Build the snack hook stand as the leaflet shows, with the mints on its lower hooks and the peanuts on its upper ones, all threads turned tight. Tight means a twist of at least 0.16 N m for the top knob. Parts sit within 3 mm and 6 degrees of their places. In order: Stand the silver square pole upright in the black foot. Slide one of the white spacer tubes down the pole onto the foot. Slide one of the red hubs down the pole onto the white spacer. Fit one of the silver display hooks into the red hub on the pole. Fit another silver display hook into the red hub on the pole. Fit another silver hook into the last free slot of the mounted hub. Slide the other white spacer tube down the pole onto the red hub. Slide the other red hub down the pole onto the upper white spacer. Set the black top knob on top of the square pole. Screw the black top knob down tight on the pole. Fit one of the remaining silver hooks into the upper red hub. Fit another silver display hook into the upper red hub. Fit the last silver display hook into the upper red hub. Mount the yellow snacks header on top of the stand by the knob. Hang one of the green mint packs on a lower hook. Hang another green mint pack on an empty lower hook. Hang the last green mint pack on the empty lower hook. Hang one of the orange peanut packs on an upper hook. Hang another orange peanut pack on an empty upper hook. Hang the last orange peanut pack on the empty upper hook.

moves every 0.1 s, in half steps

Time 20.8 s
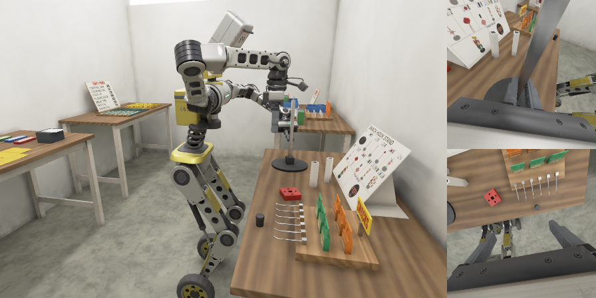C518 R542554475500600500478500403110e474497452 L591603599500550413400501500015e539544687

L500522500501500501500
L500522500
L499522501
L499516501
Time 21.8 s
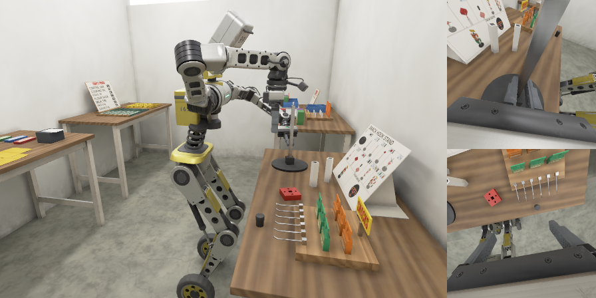C518 R542554475500600500477500403110e474497452 L591609599500550413400500500015e540548686

L499500501500500500521
hold
hold
L500500500
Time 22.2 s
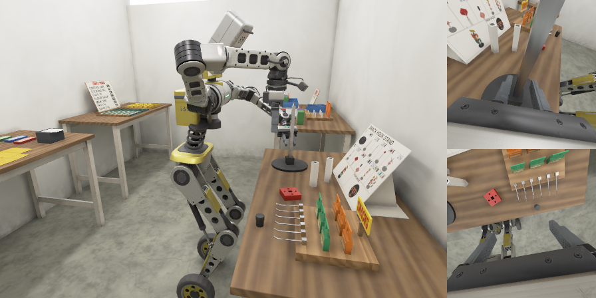C518 R542554475500600500478500403110e474497453 L591609599501550413400500500036e540548686

L502496507
L502490518
L500480534
L499472550
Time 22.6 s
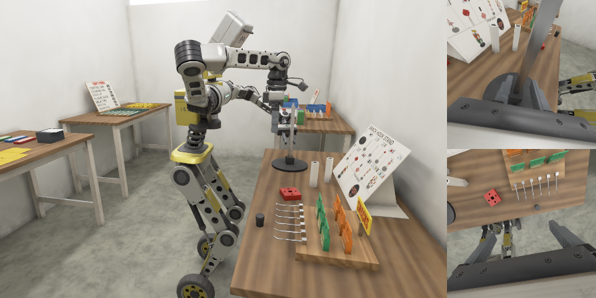C518 R542554475500600500478500403110e474497453 L591606603501550414400500500036e538546687

L492462545503500500500
L481452531510498501500
L470442513516496501500
L463436498518494501500
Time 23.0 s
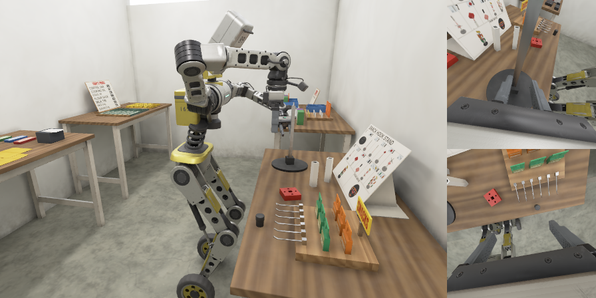C518 R542554475500600500478500403110e474497453 L587596610502556417400500498036e529541692

L460436486521492501500
L460438481521492501500
L463440478517490503500
L466442472516488504500
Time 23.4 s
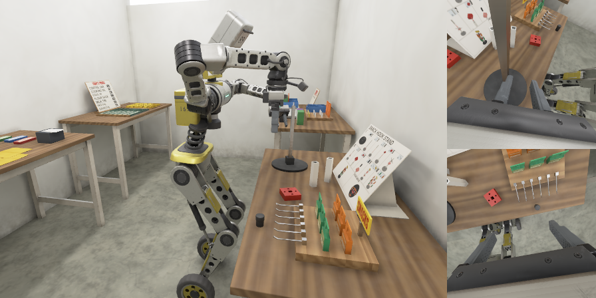C518 R542554475500600500477500403110e474497453 L580584607506567426400501492036e522537695

L470444465514488503500
L474448458513488501500
L478456451511486503503
L481462445509484503500
